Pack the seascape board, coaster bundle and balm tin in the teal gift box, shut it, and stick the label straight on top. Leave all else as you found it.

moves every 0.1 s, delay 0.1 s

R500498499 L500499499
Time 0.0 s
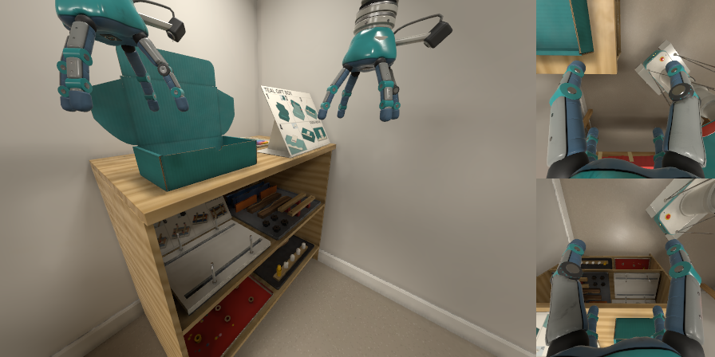C521 R545504338500600500400500491126t500427623i572500623m500572623r428500623e601460294 L451500314500600500599500511126t500573623i573500623m500427623r427500623e392457274

L497501503
L492504510
R500499499 L484509521
L477513531
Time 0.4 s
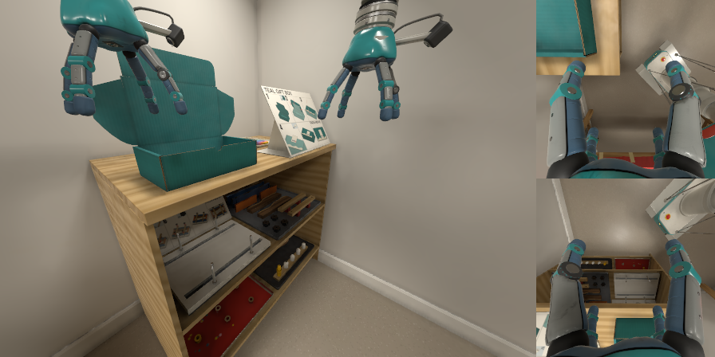C521 R545503338500600500400500491126t500427623i572500623m500572623r428500623e600460294 L448502317500600500599500511126t500573623i573500623m500427623r427500623e392458274

L472516536500501500500
L469518540
L470520539
L472520536501501500500
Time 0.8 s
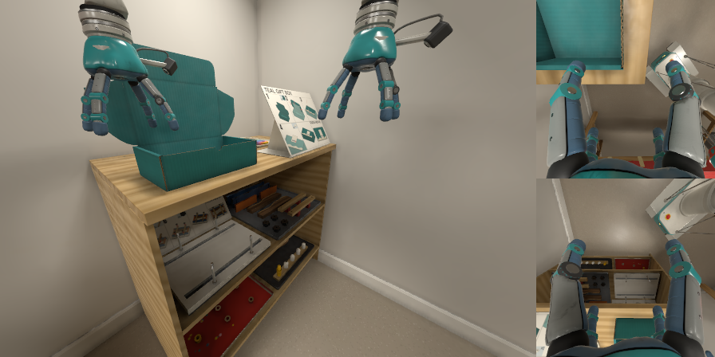C521 R545504338500600500400500491126t500427623i572500623m500572623r428500623e601460294 L435509334500600499599500510126t500573623i573500623m500427623r427500623e393463276

L476518529
L483514519
L491509510
hold
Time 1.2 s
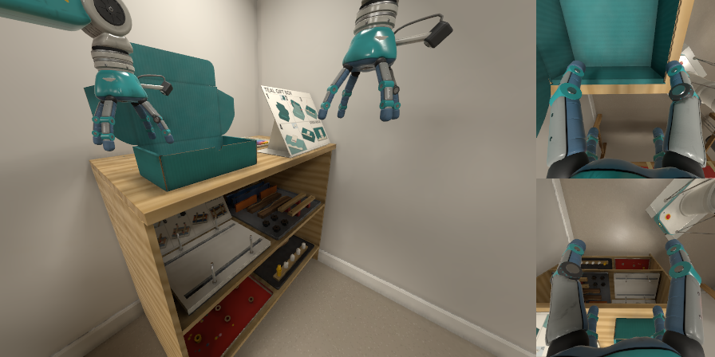C521 R545504338500600500400500491126t500427623i572500623m500572623r428500623e601460294 L426517345500600500600500509126t500573623i573500623m500427623r427500623e397468279

hold
hold
hold
hold
L500496498
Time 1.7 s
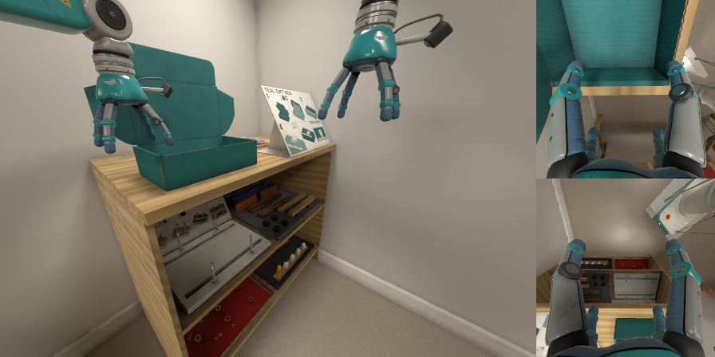C521 R545504338500600500400500491126t500427623i572500623m500572623r428500623e601460294 L426518345500600500600500509126t500573623i573500623m500427623r427500623e397468279

hold
hold
hold
L499508499
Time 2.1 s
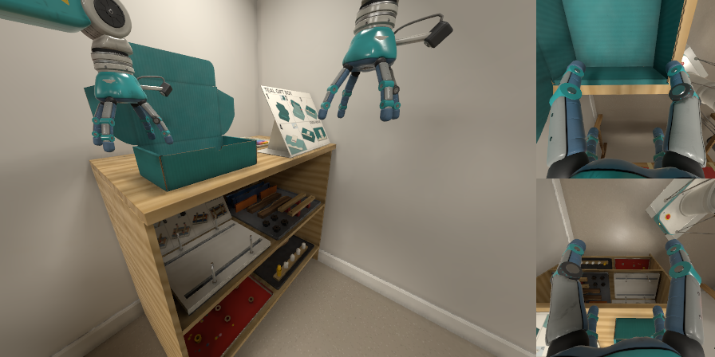C521 R545504338500600500400500491126t500427623i572500623m500572623r428500623e601460294 L426517345500600500600500509126t500573623i573500623m500427623r427500623e397468279

L498517499
L497521498
L496520497500500499500
L495515493
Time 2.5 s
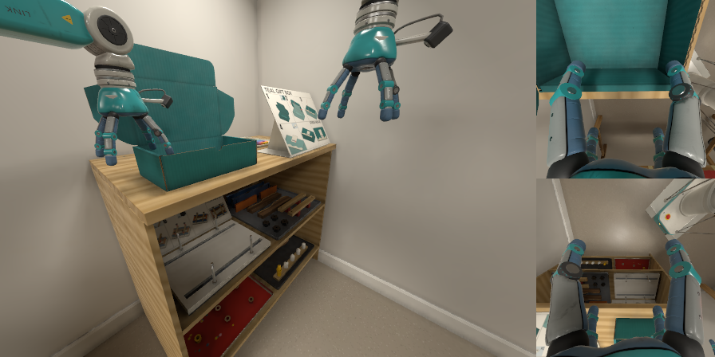C521 R545504338500600500400500491126t500427623i572500623m500572623r428500623e601460294 L425525345500600500600500509126t500573623i573500623m500427623r427500623e396471279

L494509488
L493503486
L493499485
L493498484
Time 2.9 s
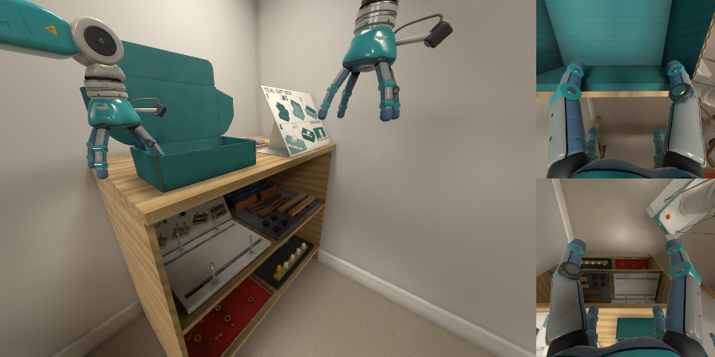C521 R545504338500600500400500491126t500427623i572500623m500572623r428500623e601460294 L422529340500600500600500509126t500573623i573500623m500427623r427500623e391474276

L493498484
L494498485
L494499486
L496499491
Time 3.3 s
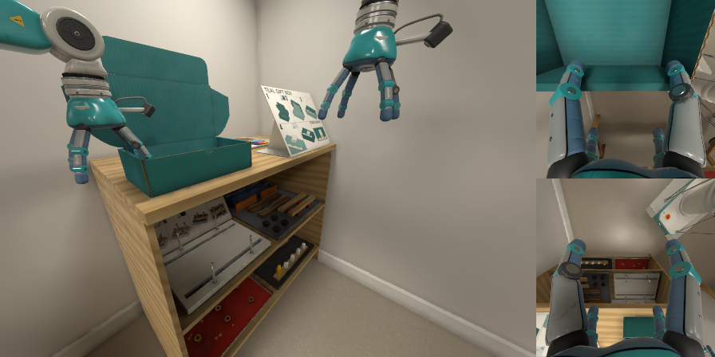C521 R545504338500600500400500491126t500427623i572500623m500572623r428500623e601460294 L419529334500600500600500509126t500573623i573500623m500427623r427500623e385473271

hold
hold
hold
R504486496502500502500 L502489500
R509472492504500505500 L503479502
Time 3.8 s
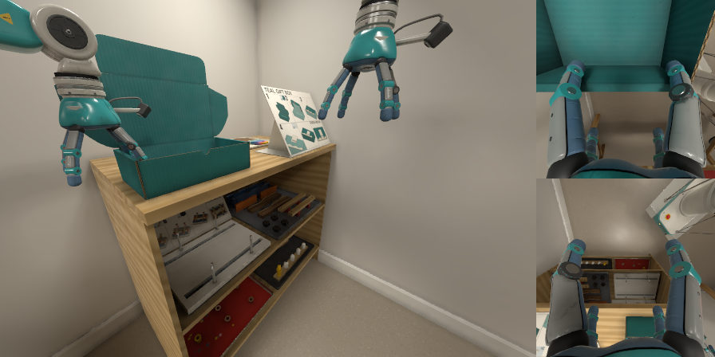C521 R545504338500600500400500491126t500427623i572500623m500572623r428500623e601460294 L419529333501600500600499509126t500573623i573500623m500427623r427500623e383473270

R515456487508500511500 L506469503502500499500
R519445484512500515500 L508463501505500497500
R521439483513500517500 L511454491510500495500
R520439483513500517500e535485466 L514447480515500492500
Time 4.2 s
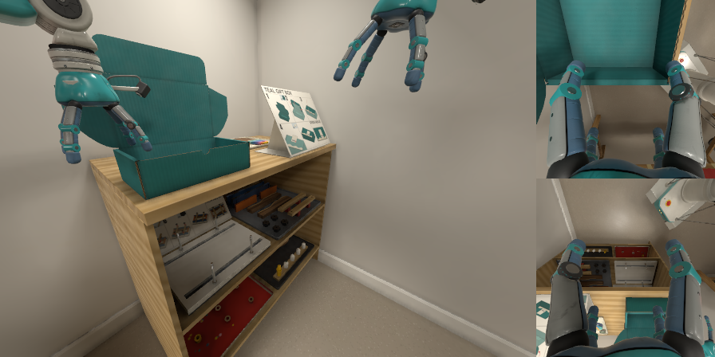C521 R550487334486598512401487490126t500427623i572500623m500572623r428500623e612455286 L421517334503600503600497509126t500573623i573500623m500427623r427500623e383468270

R516451486510500512500e524487473 L516448472517500490500
R511465490506500507500 L517453468516500490500
R505483495502500503500 L514465473511500493500
R502494499 L511476482506500496500
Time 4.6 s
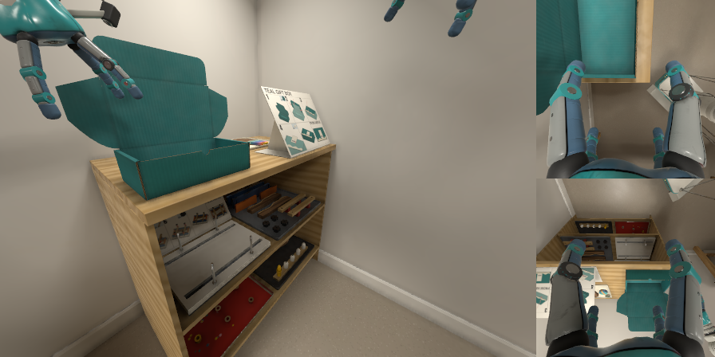C521 R557466329468591526405470487126t500427623i572500623m500572623r428500623e623450275 L428496324515595527598482507126t500573623i573500623m500427623r427500623e373460258

L506488491
hold
hold
hold
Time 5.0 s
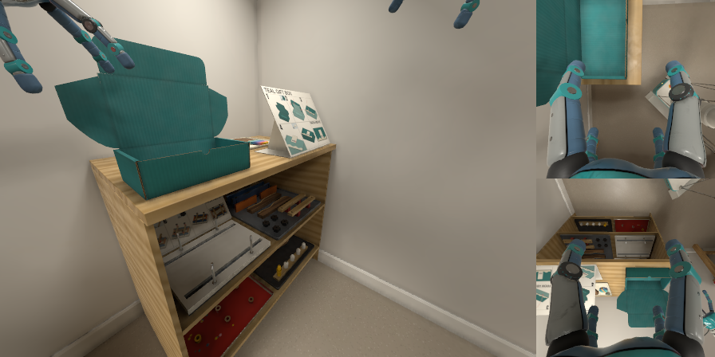C521 R557464329467591526406470487126t500427623i572500623m500572623r428500623e624450274 L431490319519593532597479506126t500573623i573500623m500427623r427500623e371458254

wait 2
R500498499
R500498498
hold
L500499499
R500498499
hold
R500496499 L500496499
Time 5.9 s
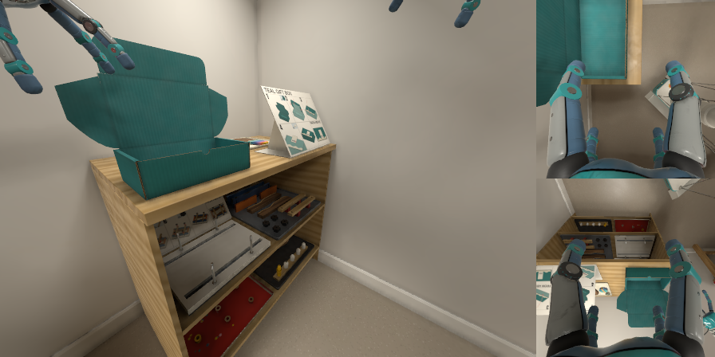C521 R557464328467591526406470487126t500427623i572500623m500572623r428500623e624450274 L431490319519593531598479506126t500573623i573500623m500427623r427500623e371458254

R500490499e499502505 L500490499e500496500
R500483498e498499508 L500483499501500500500e500492501
R501477499e497494508 L500477499e500489502
R501472499e495489508 L500472499e502486503
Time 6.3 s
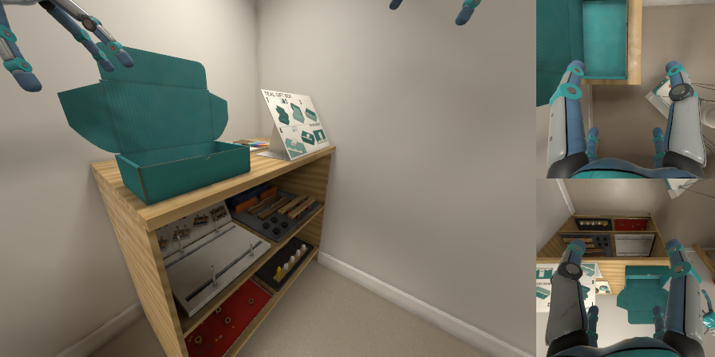C521 R557464328467591526406470487126t500427623i572500623m500572623r428500623e623453276 L431489319519593532598479506126t500573623i573500623m500427623r427500623e371459255

R500473499e494488507 L500472499e502485503
R500477499e496488505 L500476499e502485502
R500481499e498488504 L500480499e501486501
R500480499e497487504 L500480499e501485501
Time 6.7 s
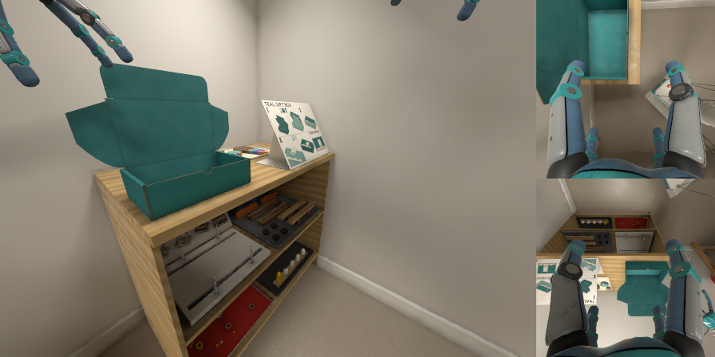C521 R557462328467591526406470487126t500427623i572500623m500572623r428500623e621458279 L431488320518593532598479506126t500573623i573500623m500427623r427500623e372463256

R500479499e497488504 L500480499e501486502
R500480500e497488504 L500480500e501486502
R499485500500500501500e499491503 L500485500e500487501
R500492499e498498503 L500492499e500494502
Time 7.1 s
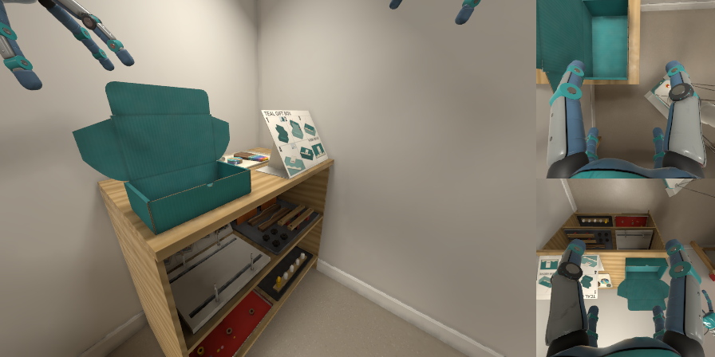C521 R557463329467591526406470487126t500427623i572500623m500572623r428500623e619462281 L431489320518593532598479506126t500573623i573500623m500427623r427500623e372466257

Re498503503 Le500501501
hold
hold
hold
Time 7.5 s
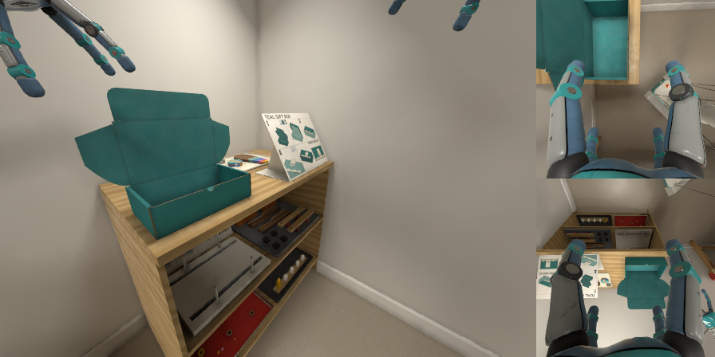C521 R557465329467591526406469487126t500427623i572500623m500572623r428500623e619464282 L431491320518593532598479506126t500573623i573500623m500427623r427500623e372467257

hold
B500500502
B501500507
B503500513
B504500520
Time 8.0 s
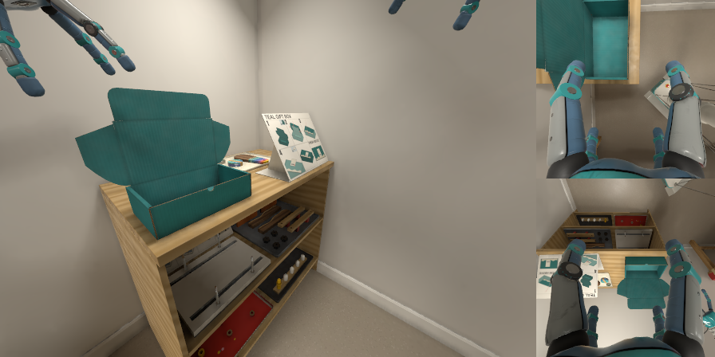C521 R557465329467591526406469487126t500427623i572500623m500572623r428500623e618464283 L431490320518593532598479506126t500573623i573500623m500427623r427500623e372467257

B505501526
R499498499 B506502530
R499499500 L499499499 B507503534
B508504538
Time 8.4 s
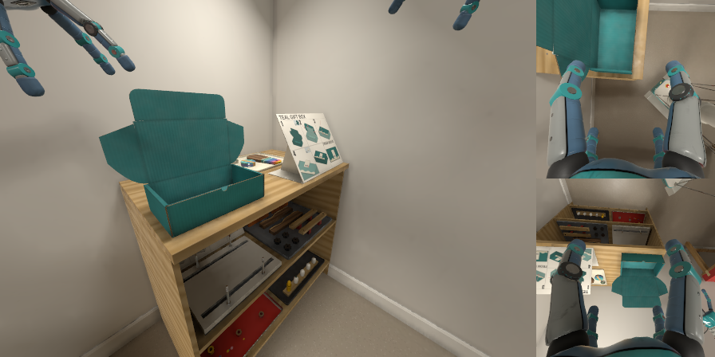C521 R557465329467591526406469487126t500427623i572500623m500572623r428500623e618464283 L431490320518593532598479506126t500573623i573500623m500427623r427500623e372467257

B509506542
B511507545
B512509544
R499499501 B512511544
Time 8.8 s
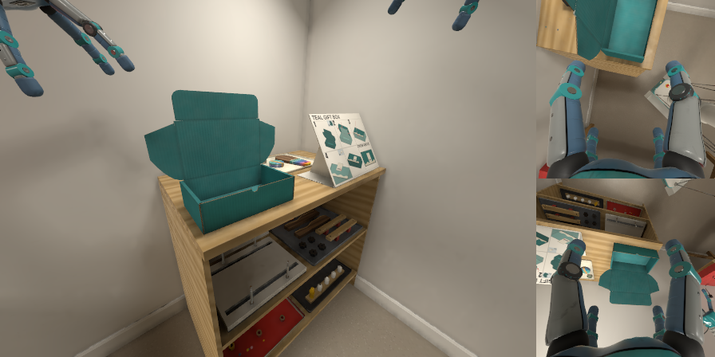C521 R557465329467590526406469487126t500427623i572500623m500572623r428500623e618464283 L431490320518593532598479506126t500573623i573500623m500427623r427500623e372467257

B512513547
B512515547
B513517548
B514520552
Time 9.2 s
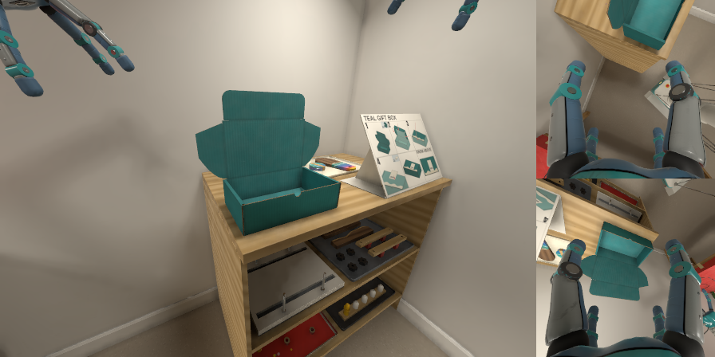C521 R557465329467591526406469487126t500427623i572500623m500572623r428500623e617464286 L431490320518593532598479506126t500573623i573500623m500427623r427500623e371467254

L499499500 B514522554
R499499500 B514524557
R499498499 L499499499500499500500 B514527558
B515530560
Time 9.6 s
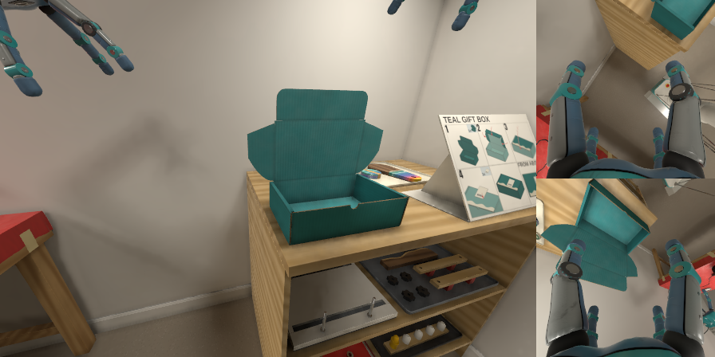C521 R557465329467591526406469487126t500427623i572500623m500572623r428500623e618464283 L431490319518593532598479506126t500573623i573500623m500427623r427500623e372467257

B515532562
B515535564
R499499499 B515538563
B516541561
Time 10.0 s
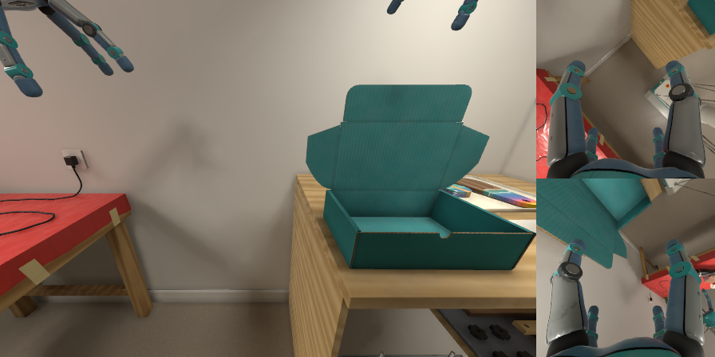C521 R557465329467591526406469487126t500427623i572500623m500572623r428500623e616464288 L431491320518593532597479507126t500573623i573500623m500427623r427500623e370467253

B517544561
B519547563
B521549561
B523552561
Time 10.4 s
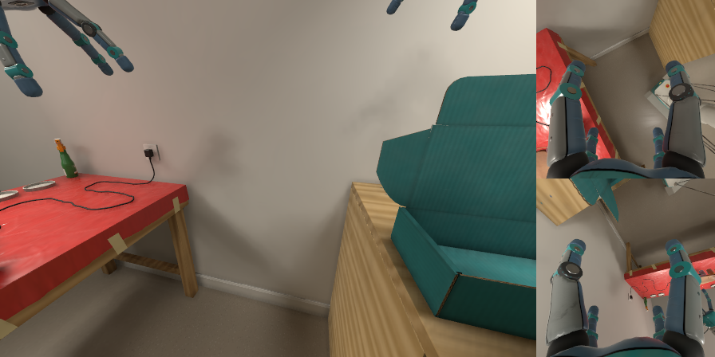C521 R556465329467591526406469487126t500427623i572500623m500572623r428500623e618464283 L431491319518593532597479507126t500573623i573500623m500427623r427500623e372467257

B524554558
L499499500 B524555557
B523557555
B521560549
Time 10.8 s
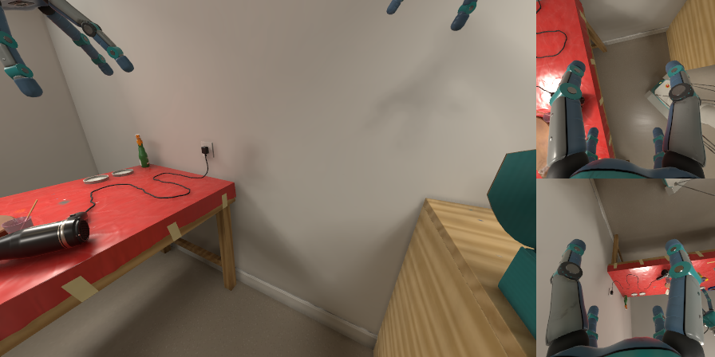C521 R556465329467591526406469487126t500427623i572500623m500572623r428500623e618464283 L430491319518593532597479507126t500573623i573500623m500427623r427500623e372467257

B521562546
B520564543
B518566540
B516567536
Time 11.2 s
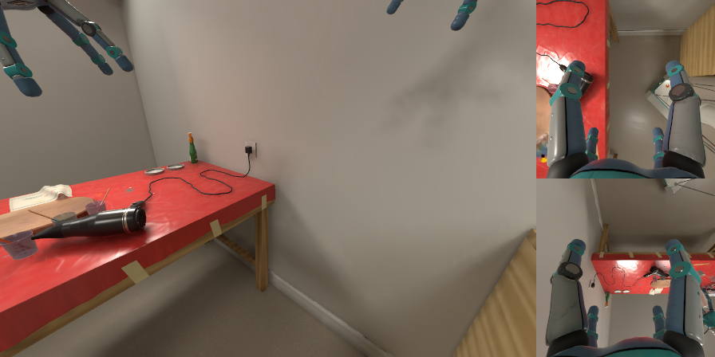C521 R556465329467591526406469487126t500427623i572500623m500572623r428500623e616464287 L430490319518593532597479507126t500573623i573500623m500427623r427500623e371467255

B515569531
B514571525
B512573520
B510574517
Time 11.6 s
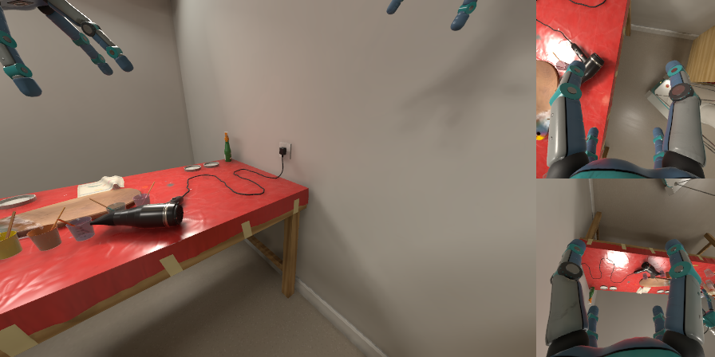C521 R556465329467591526406469487126t500427623i572500623m500572623r428500623e618464283 L430491319518593532597479507126t500573623i573500623m500427623r427500623e372467257

B508575511
L501498499 B507576505
R501498497 L501498499 B505578500
L500498499500501500500 B503579495
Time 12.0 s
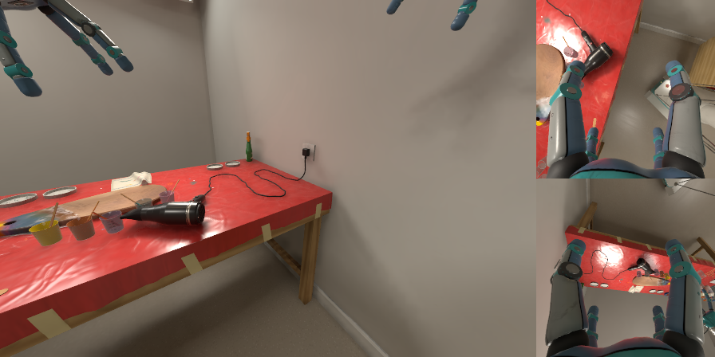C521 R556465329467591526406469487126t500427623i572500623m500572623r428500623e618464283 L431491320518593532597479507126t500573623i573500623m500427623r427500623e372467256

L500498498 B502579489
hold
hold
L503499499500500500500
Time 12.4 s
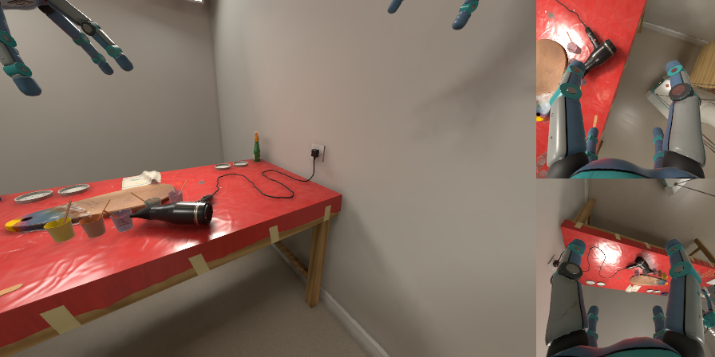C521 R556465328467591526406469487126t500427623i572500623m500572623r428500623e619464282 L430490320519593532597479506126t500573623i573500623m500427623r427500623e372467256

L501498498
hold
R496499500
R499500501
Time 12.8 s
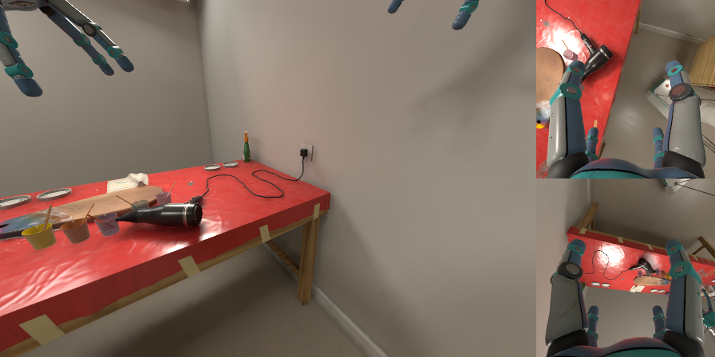C521 R557465328466590527406469487126t500427623i572500623m500572623r428500623e618464283 L431490320518593532598479506126t500573623i573500623m500427623r427500623e372467257

L503499501
R504498497
hold
L500498498 B501500503
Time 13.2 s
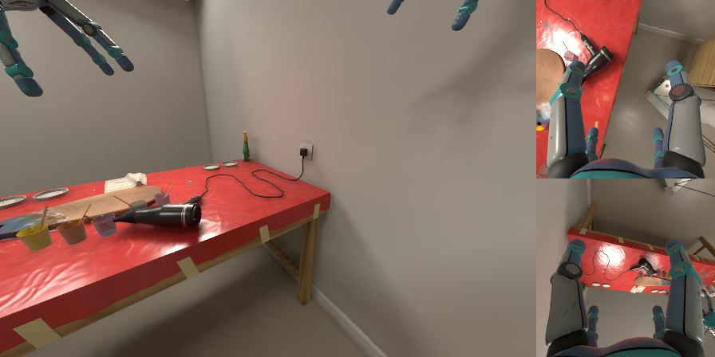C521 R557465329467591526406469487126t500427623i572500623m500572623r428500623e618463282 L431491320519593532597478506126t500573623i573500623m500427623r427500623e372467256

R496495501e496500504 L497496500e500500500
R500489503e493497506 L499490502e500496501
R497486505499499500500e490495509 L497484499500499500500e498491498
R496480494e493492507 L496482492e500490499
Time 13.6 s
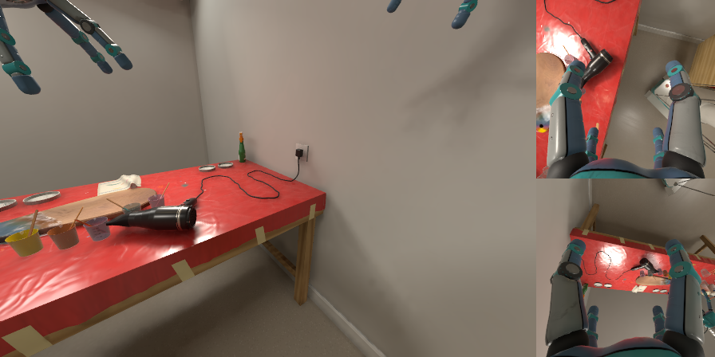C521 R556465329467591526406469487126t500427623i572500623m500572623r428500623e617465283 L430490320518593532598479506126t500573623i573500623m500427623r427500623e372468256

R501489493501501500500e497498503 L501488496501501500500e501495502
R504499499 L505498503e503501504
R502501502
hold
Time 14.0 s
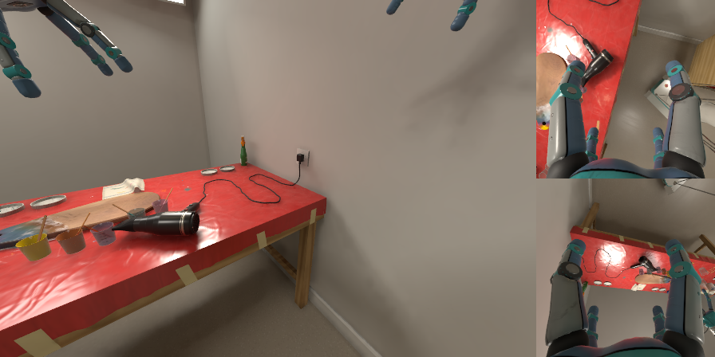C521 R556465329467590527406469487126t500427623i572500623m500572623r428500623e615468286 L430491320519593532598479506126t500573623i573500623m500427623r427500623e372470258

hold
R502497498 L502497498
B496502502
B489502507
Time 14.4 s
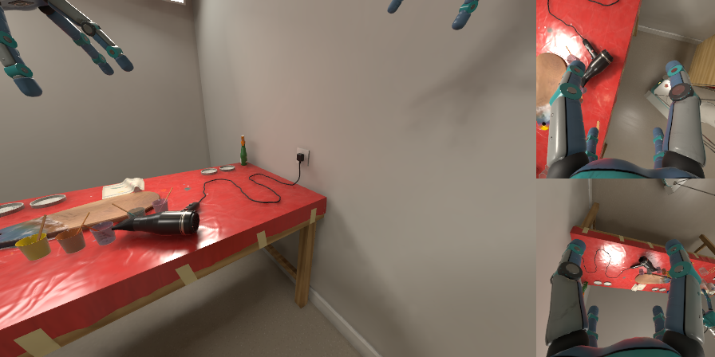C521 R557465328467590527406469487126t500427623i572500623m500572623r428500623e615468286 L431490320519593532598478506126t500573623i573500623m500427623r427500623e372470258

R500498497 B480501516
B471501529
L499497495 B463500542
R499498498 B455499554
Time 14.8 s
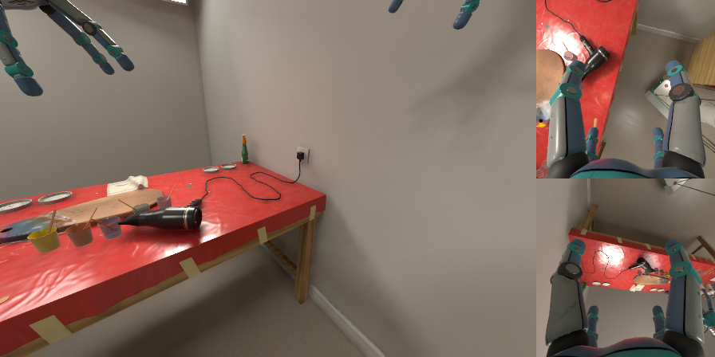C521 R557465328467590526406469487126t500427623i572500623m500572623r428500623e616468285 L431490319519593532598479506126t500573623i573500623m500427623r427500623e373470257

R498498499 B448499560
L500498498 B442499564
B436499571
R500498497 L500498497 B433500574
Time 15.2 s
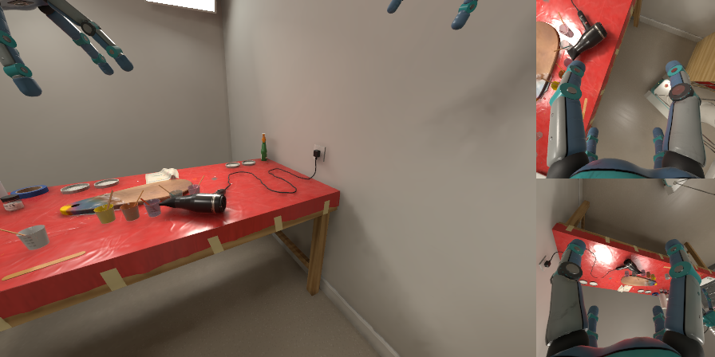C521 R556465329467590526406469487126t500427623i572500623m500572623r428500623e615468285 L431491319519593532597478506126t500573623i573500623m500427623r427500623e372470257

B430500577
L500499500 B429500581
B429501581
B431502580
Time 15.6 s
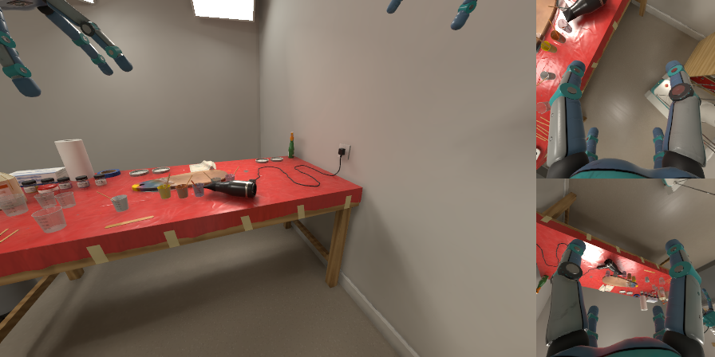C521 R556465329467590526406469487126t500427623i572500623m500572623r428500623e615468286 L430491319519593532597478506126t500573623i573500623m500427623r427500623e372470257

B434502580
R500500501 B438502578
B443503573
B450504567
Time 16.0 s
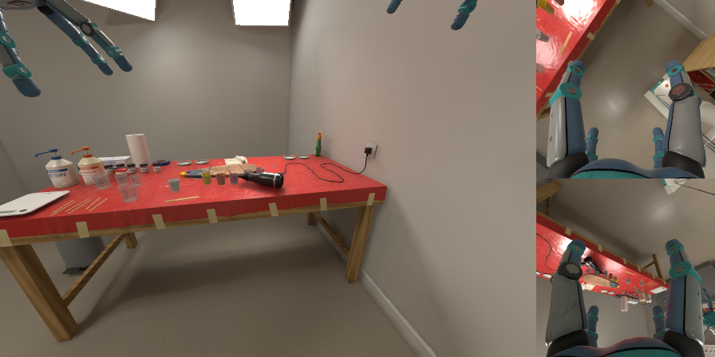C521 R556465329467590527406469487126t500427623i572500623m500572623r428500623e615468286 L430491319519593532597478506126t500573623i573500623m500427623r427500623e372470258

B458505563
B466505557
B474506550
L501499501 B484507542
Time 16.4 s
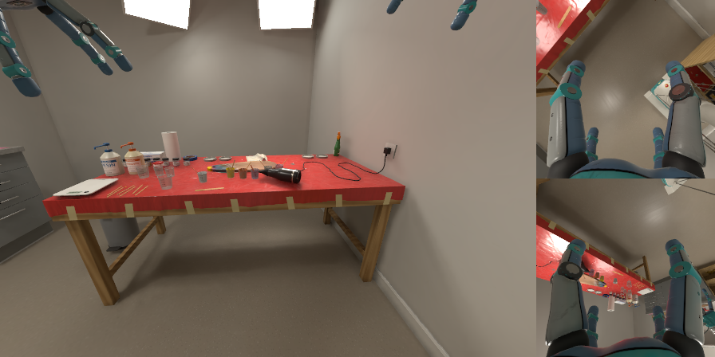C521 R556465329467590527406469487126t500427623i572500623m500572623r428500623e615468286 L430490319519593532597478506126t500573623i573500623m500427623r427500623e372470258

R501499501 B492507530
L500500503 B492508513
R502500500 L502499502 B484508496
L504496496500500500500 B473508487
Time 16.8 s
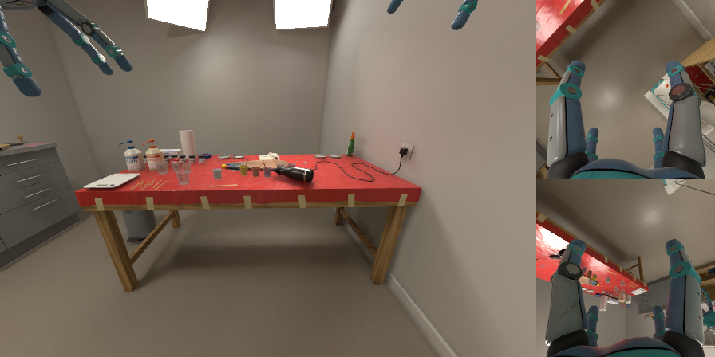C521 R556465329467591526406469487126t500427623i572500623m500572623r428500623e616468285 L430491320519593532597478506126t500573623i573500623m500427623r427500623e373470257

B463506488
B455504483
B448503473
R502499500 B442502463
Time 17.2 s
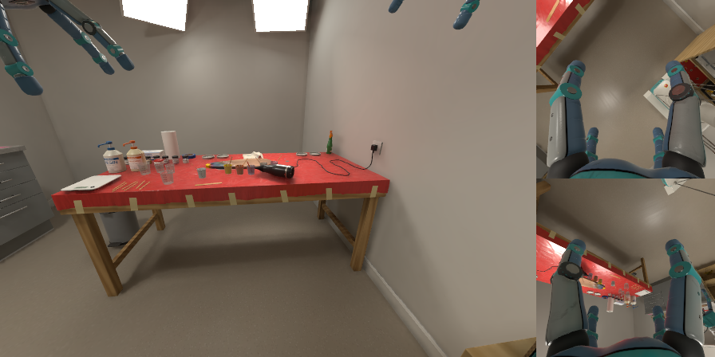C521 R557465328467590527406469487126t500427623i572500623m500572623r428500623e617468281 L431490320519593532597478506126t500573623i573500623m500427623r427500623e373470257

B437501456
L500498497 B434500450
B434499445
B436498441
